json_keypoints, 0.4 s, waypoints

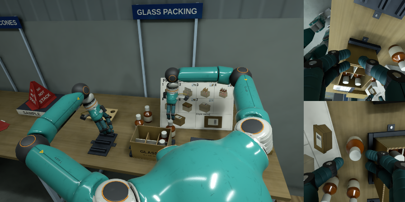R 463 -195 1009, 0 1 -100, -75 66 1, 36, tips 0 -27 145, 12 26 146, -12 26 147. L 491 137 1038, -16 -32 -93, 90 -44 -1, 13, tips 0 15 145, 12 -14 147, -12 -14 147. Base. Camera -255 240 1681, 75 -34 -57, -45 -89 -6
{"right": {"points": [462.1, -196.2, 1129.3, 483.7, -213.4, 1009.2, 441.3, -176.2, 1009.5], "thumb": [0.0, -27.2, 145.1], "index": [11.5, 26.3, 146.5], "middle": [-11.5, 26.3, 147.0]}, "left": {"points": [510.2, 175.5, 1149.7, 505.5, 130.1, 1037.5, 476.1, 144.5, 1037.7], "thumb": [0.0, 15.5, 145.3], "index": [11.5, -14.4, 146.5], "middle": [-11.5, -14.3, 146.6]}, "base": [0.0, 0.0, 0.000]}

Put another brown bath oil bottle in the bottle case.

{"right": {"points": [468.0, -187.8, 1097.9, 487.5, -204.2, 977.9, 449.2, -170.6, 977.9], "thumb": [0.0, -23.7, 144.6], "index": [11.5, 22.9, 145.9], "middle": [-11.5, 22.3, 146.0]}, "left": {"points": [510.3, 175.4, 1149.5, 505.7, 130.0, 1037.3, 476.1, 144.4, 1037.5], "thumb": [0.0, 15.6, 145.3], "index": [11.5, -14.5, 146.5], "middle": [-11.5, -14.4, 146.6]}, "base": [0.1, 0.1, 0.000]}
